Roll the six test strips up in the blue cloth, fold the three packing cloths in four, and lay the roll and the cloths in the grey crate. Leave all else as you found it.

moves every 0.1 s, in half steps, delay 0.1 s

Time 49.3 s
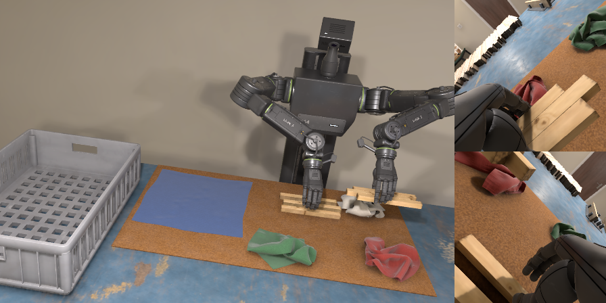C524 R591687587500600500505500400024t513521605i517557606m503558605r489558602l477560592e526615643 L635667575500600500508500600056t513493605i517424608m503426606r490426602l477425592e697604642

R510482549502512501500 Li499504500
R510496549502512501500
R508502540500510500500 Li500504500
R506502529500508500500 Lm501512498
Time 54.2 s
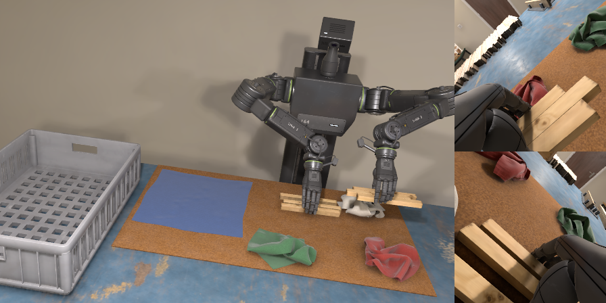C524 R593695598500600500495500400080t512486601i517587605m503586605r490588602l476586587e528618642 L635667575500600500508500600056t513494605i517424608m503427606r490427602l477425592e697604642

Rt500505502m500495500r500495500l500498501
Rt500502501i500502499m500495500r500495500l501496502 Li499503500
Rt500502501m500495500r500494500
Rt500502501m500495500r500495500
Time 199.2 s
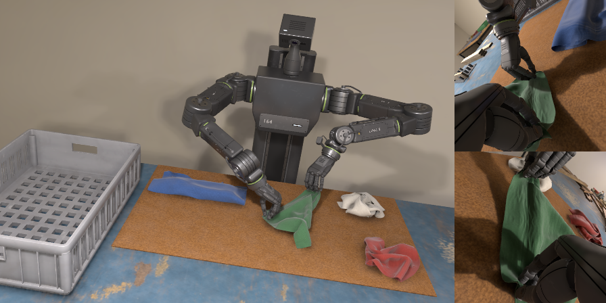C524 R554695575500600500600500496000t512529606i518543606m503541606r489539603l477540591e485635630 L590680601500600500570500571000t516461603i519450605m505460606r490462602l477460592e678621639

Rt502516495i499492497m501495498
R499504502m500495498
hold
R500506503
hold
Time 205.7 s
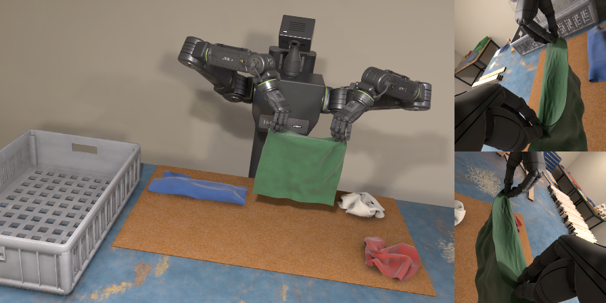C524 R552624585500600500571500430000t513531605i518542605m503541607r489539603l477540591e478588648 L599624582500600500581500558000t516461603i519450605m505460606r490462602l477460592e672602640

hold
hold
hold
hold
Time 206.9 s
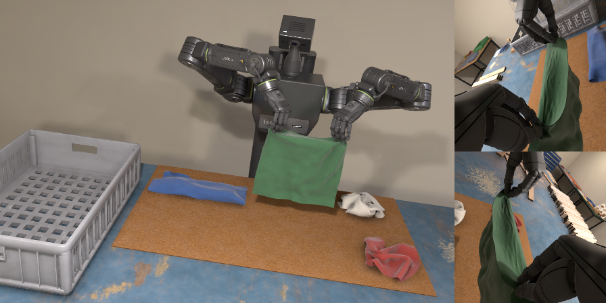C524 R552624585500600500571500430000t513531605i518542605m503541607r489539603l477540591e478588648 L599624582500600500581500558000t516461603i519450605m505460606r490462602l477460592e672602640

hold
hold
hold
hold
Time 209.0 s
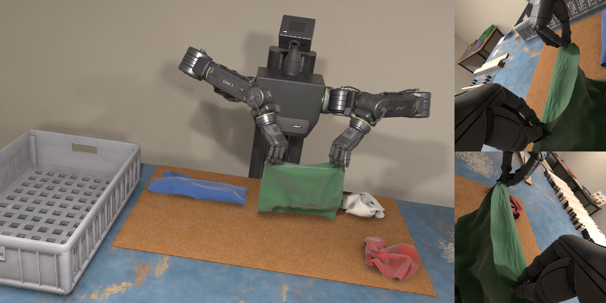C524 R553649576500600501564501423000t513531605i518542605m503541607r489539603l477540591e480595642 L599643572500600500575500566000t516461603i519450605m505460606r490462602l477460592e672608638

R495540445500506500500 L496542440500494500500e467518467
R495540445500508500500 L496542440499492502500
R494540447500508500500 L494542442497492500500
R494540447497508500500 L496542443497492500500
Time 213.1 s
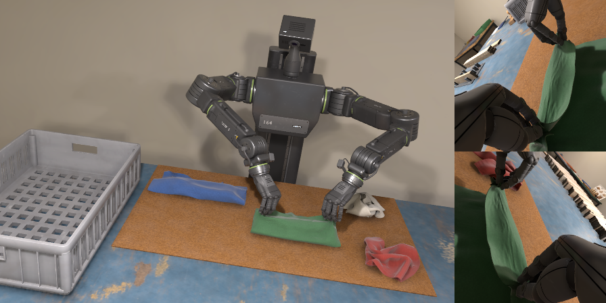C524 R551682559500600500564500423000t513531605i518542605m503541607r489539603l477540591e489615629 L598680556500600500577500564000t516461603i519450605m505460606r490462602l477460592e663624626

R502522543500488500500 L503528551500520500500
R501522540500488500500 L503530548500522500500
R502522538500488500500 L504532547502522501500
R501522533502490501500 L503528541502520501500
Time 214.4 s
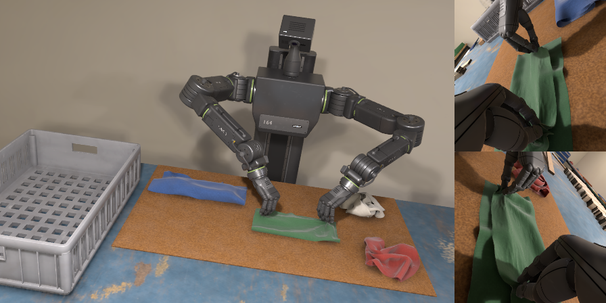C524 R552690571499600500574501433000t513532605i518542605m503541607r489538603l477540591e483617631 L599690571500600500590500543000t516461603i519450605m505460606r490462602l477460592e670631632

R501514520 L498514516500512500500
R501516523 L500516517499512502500
R502514521 L501514516499512502500
R501514520 L501514513500510500500
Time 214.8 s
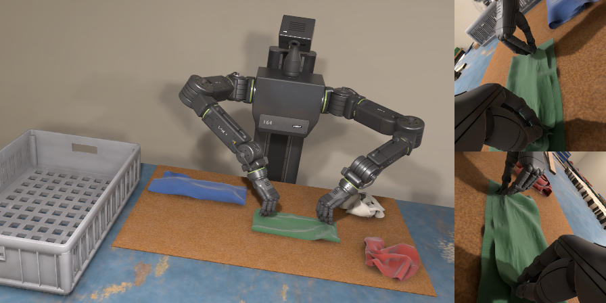C524 R552692573499600500574501433000t513532605i518542605m503541607r489538603l477540591e483617632 L599692573500600500593500538000t516461603i519450605m505460606r490462602l477460592e671632632

L500510510
R500504507
L500502503500502500500
hold
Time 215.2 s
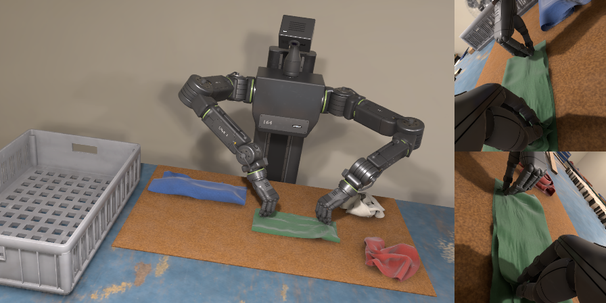C524 R552694575499600500574500433000t513532605i518542605m503541607r489538603l477540591e483617632 L599694574499600500594500534000t516461603i519450605m505461606r490462602l477460592e671633633

hold
hold
R497500505t503524489i498487494 L503502502r500499500l500499500
R495500507t502514494i499495498m500500498r499507501l498506502e499496502 L505502503t498495497i499504498m499499499r499492502l498494501
R494500508t501496499i500513502m500512501r499517501l497515502e499494502 L508502506t497512501i499493500m499486501r499483502l497483501
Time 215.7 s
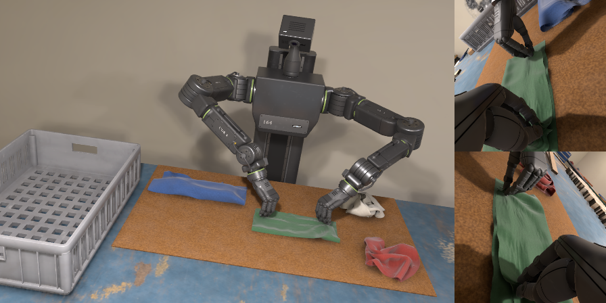C524 R552694575499600500574501433000t512532605i518542605m503541607r489538603l477540591e483617632 L599694574499600500594501533000t516461603i519450605m505461605r490462602l477460592e671634633

R495500507t500483499i500521500m500523499r499527501l500524501 L508500506t496525502i499486500m499475500r498474502l500475500
R495500507t500479500i499520500m500522500r501518499 L507500505t496527502i499485501m499475501r500479500
R494498505t500484500i500514498m500514498r502508498l502511499 L505498503i500490500m500485499r502487498
R493498507t500493500i500506499m500505499r501504499l501506498 L507498505t500507500i500497500r501493498l501495499
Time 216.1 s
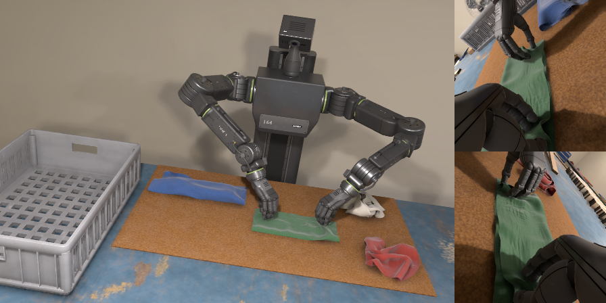C524 R552695576499600500574501433028t513520604i518559606m503561606r488562604l475562593e482616632 L600694575499600500594501533029t513480605i518438605m503440606r489439603l476437593e672634633

R494498508 L507498505r500497500l501498499
R494498508 L507500505
R494498508e490512503 L507500505
R494500508e487516505 L507498505e499494502
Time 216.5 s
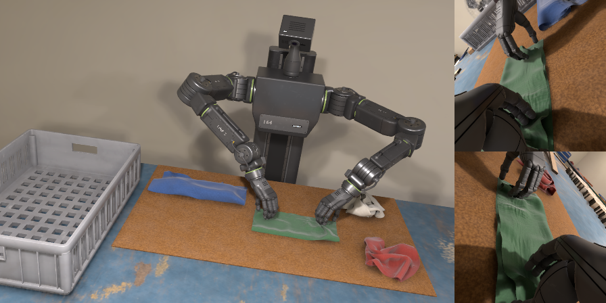C524 R551694577499600500574501433040t513513604i518565605m503566605r490565603l476567591e481615633 L602694575499600500594501533040t513487605i518435605m504434605r490434602l477433592e673634634

R494500508e484520506 L505498506
R494500508 L504498505
R493498507 L505498503
L507498505
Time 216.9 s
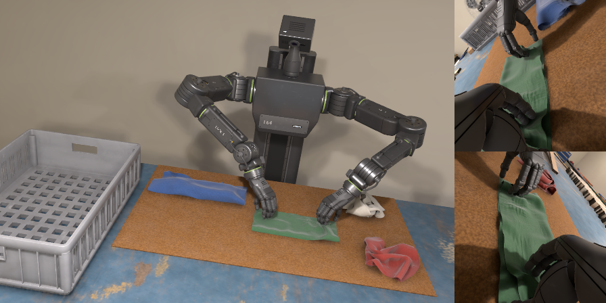C524 R550694578499600500574501433040t513512604i518565605m503566605r490565603l476568591e479618634 L603694575499600500594500533040t513487605i518435605m504434605r490434602l477432592e674633635

R495498507 L507498505
hold
hold
R498500503
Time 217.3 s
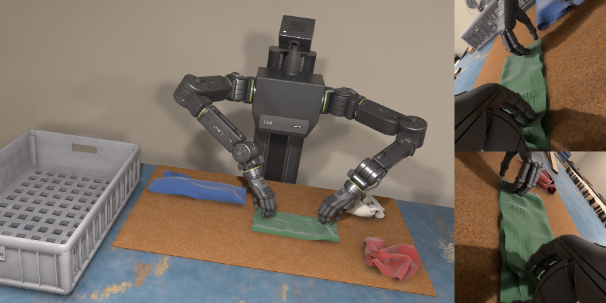C524 R549694578499600500574501433040t513512604i518565605m503566605r490565603l476568591e478618634 L604694576499600500594501533040t513487605i518435605m504434605r490434602l477432592e674633635

hold
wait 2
R498486503 L503486502
R495472507 L505474503
R493458510 L508458506
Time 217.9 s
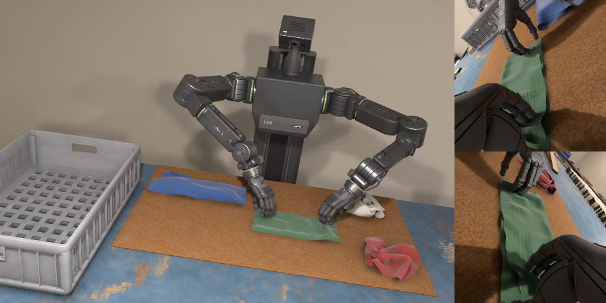C524 R549694579499600500574501433040t513512604i518565605m503566605r490565603l476568591e477618634 L604693576499600500594500533040t513487605i518435605m504434605r490434602l477432592e674633636

R492450511 L510450507
R492448511 L511446505
R491450509 L511450505
R491460509 L509460504
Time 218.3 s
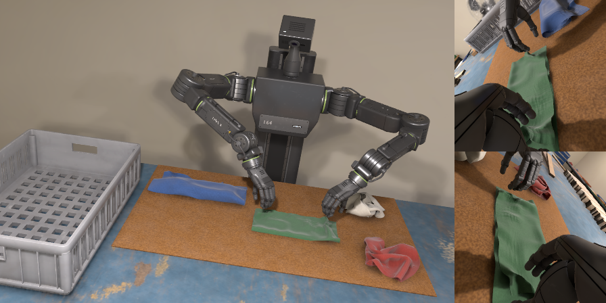C524 R547685580499600500574500433040t513512604i518565605m503566605r490566603l476568591e475614637 L606685576499600500594501533040t513487605i518435605m504434605r490434602l477432592e676630637

R494470505e494484508 L505470503
R497482505 L502484504
hold
hold
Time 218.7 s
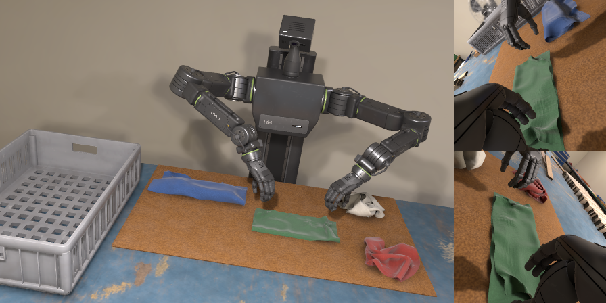C524 R546681581499600500574500433040t513512604i518565605m503566605r490566603l476568591e473611639 L607681577499600500594500533040t513487605i518435605m504434605r490434602l477432592e678628638

L499498502
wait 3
R508500499500496500500t500495500i500506500m500505500r500506500l501505500 L500496507498498499500
R516502494498490499500m500506500r500507500l501504501 L504494512498496499500
R531502488498480499500i500505500 L505490521500492500500
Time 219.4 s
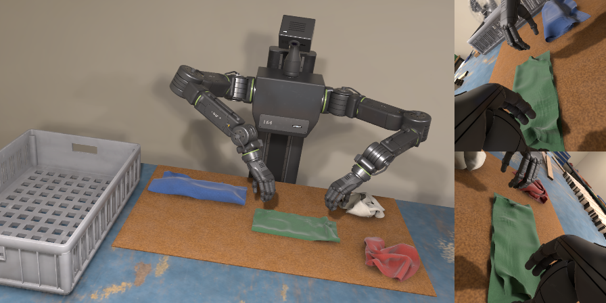C524 R547681580499600500575501433045t513510604i518568605m503568605r489569603l477571591e473611639 L607681577500600500594500534040t513487605i518435605m504434605r490434602l477432592e678628639

R542502483500472500500t500498500l500502500 L509488526500490500500
R549504479500466500500 L510486534500488500500
R552506475500464500500 L513482541500486500500
R555506475500462500500 L515480545500486500500e526486536
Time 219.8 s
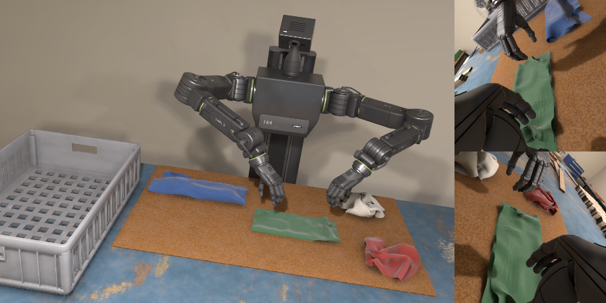C524 R554681577499600500585501447051t512507604i518571605m503571605r490572603l477574592e478616635 L609679581500600500592500539040t513487605i518435605m504434605r490434602l477432592e681627642

R555504475500462500500 L514480546500484500500
R556506476498462499500 L515480545500484500500
R556510476498462499500 L513480544502484501500
R558518477498464499500e576544473 L512482538502486501500
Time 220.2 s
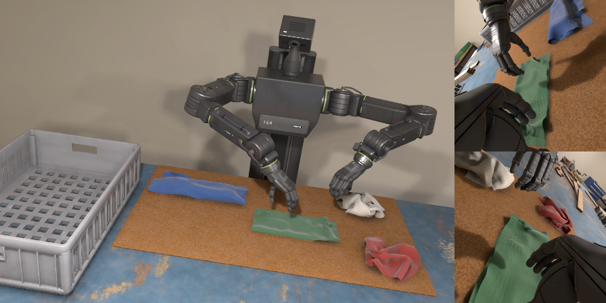C524 R564683572499600500594501467051t512507604i518571605m503571605r490572603l477574592e487624629 L611675589500600499588501548040t513487605i518435605m504434605r490434602l477432592e686625649

R558526477498466499500e583544476 L510484534502488501500
R550538481498472499500e581544479 L508486530500490500500
R538546488500478500500e571544486 L506488529501492498500
R522546493500486500500 L505490523501492498500
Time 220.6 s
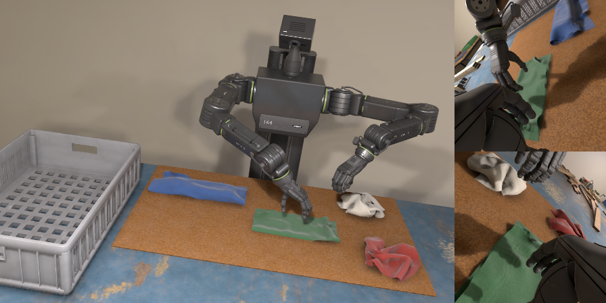C524 R573688568500600500599500486051t512507604i518571605m503571605r490572603l477574592e500631624 L614673594499600500584501554040t513487605i518435605m504434605r490434602l477432592e689625655

R508540499 L505490521501494498500
R500532500 L503494517500494500500
R499522502 L502494514
R498512503
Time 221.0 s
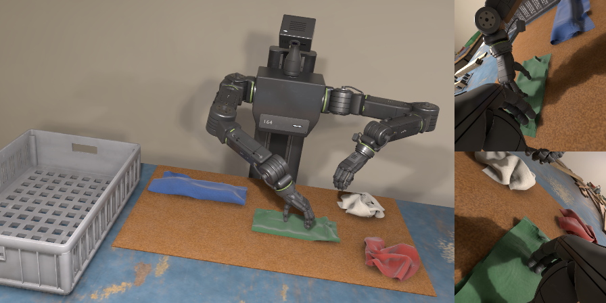C524 R575695567500600501600500491051t512507604i518571605m503571605r490572603l477574592e507637624 L615672598500600500582500558040t513487605i518435605m504434605r490434602l477432592e691625658

hold
R498504503
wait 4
Ri500501500m501501501 L497498500
hold
Rt501500500
L497500500
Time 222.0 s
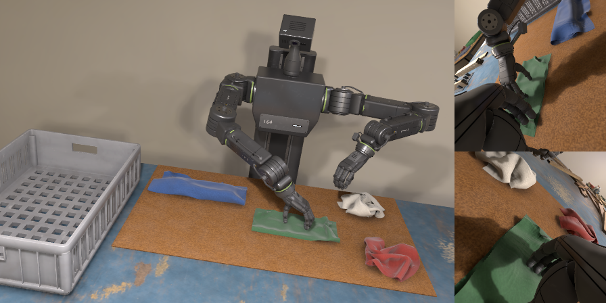C524 R576695567500600500600500491051t512507604i518571605m503571605r490572603l477574592e507638624 L615671598499600500582500558040t513487605i518435605m504434605r490434602l477432592e691625659

Rm500502501
hold
Rt500503500i500497500m500498501r500498500l500497500
Rt500505500i500495500m500495500r500495500l500495500
Rt500505500i500495500l500495500
Rt500505500i500495500m500495500r500495500l500495500
Rt500505500i500495500m500495500r500495500l500495500
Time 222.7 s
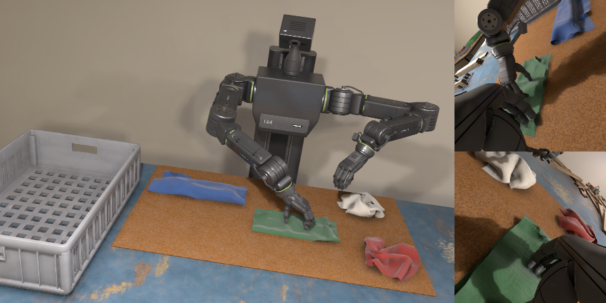C524 R576695567500600500600500491046t513509604i518568605m503569605r490568603l477569592e507638624 L615672598499600500582500558040t513487605i518435605m504434605r490434602l477432592e691625659

Ri500495500m500495500r500495500l500495500
Rt500505500i500495500m500495500r500494500l500495500
Ri500495500m500495500r500494500l500495500
Rt500505500i500495500m500495500r500494500l500495500
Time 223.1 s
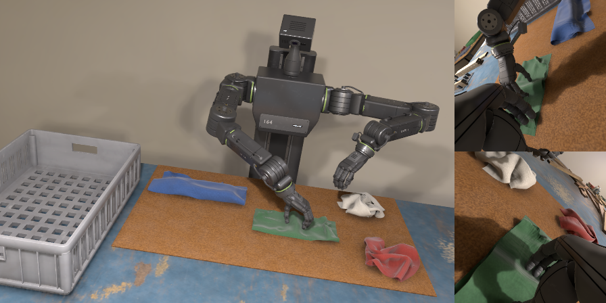C524 R576695567500600500600500491040t512512605i517565605m503565605r490562603l477563592e507638624 L615672598499600500582500558040t513487605i518435605m504434605r490434602l477432592e691625658

Rt500505500i500495500m500495500r500494500l500495500
Rt500505500i500495500m500495500r500494500l500495500
Rt500506500i500494500m500495500r500494500l500495500
Rt500506500i500494500m500495500r500494500l500495500
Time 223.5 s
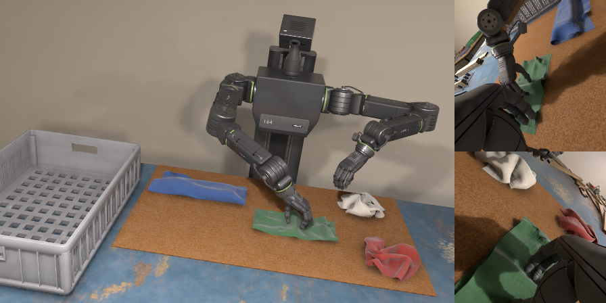C524 R576695567500600500600500491033t512515605i517562606m503559605r490555603l477557592e507638624 L615672598499600500582500558040t513487605i518435605m504434605r490434602l477432592e691625658

Rt500507500i500494500m500495500r500494499l500495500
Rt500507500i500493500m500495500r500494499l500495500
Rt500507499i500492499m500495500r500494500l500495500
Rt500507499i500496499m500495500r500495500l500495500
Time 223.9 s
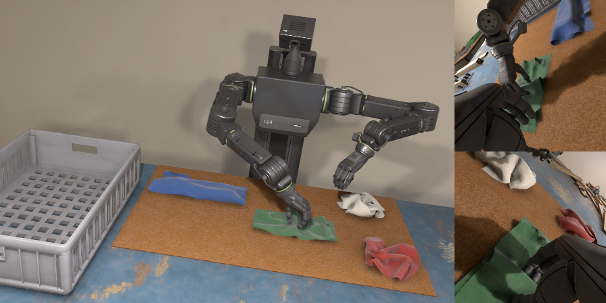C524 R576695567500600500600500491023t512521605i517559606m503554605r490547602l477550592e507638624 L615672598499600500582500558040t513487605i518435605m504434605r490434602l477432592e691625658

Rt500507500m500494500r500495500l500495500
Rm500495500r500495500l500495500
Rt500505500m500494500r500496500l500495500
Rt500507499m500494499l500496500
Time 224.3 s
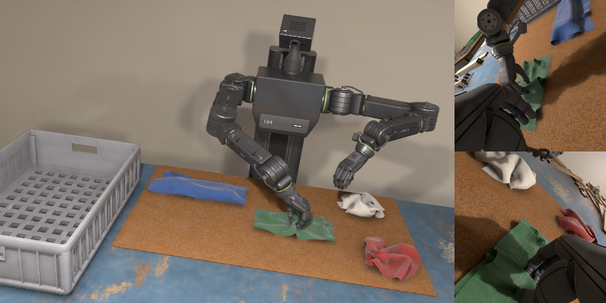C524 R576695567500600500600500491012t512527605i517555605m503548606r489541602l477544592e507638624 L615672598499600500582500558040t513487605i518435605m504434605r490434602l477432592e691625658

Rt500508499m500494499
Rm500494499
Rt501507498i500498500m500498499r500505500l500505500
Rt502514495i500493498m501496498r500504500l500504500
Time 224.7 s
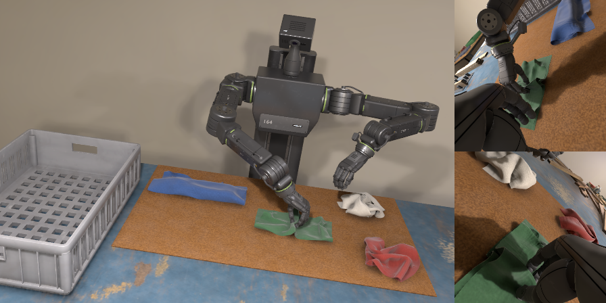C524 R576695567500600500600500491007t512530605i517555605m503544606r489539602l476540592e507638624 L615672598499600500582500558040t513487605i518435605m504434605r490434602l477432592e691625658

Rt503520492i500490497m501494497
Rt502520492
hold
hold
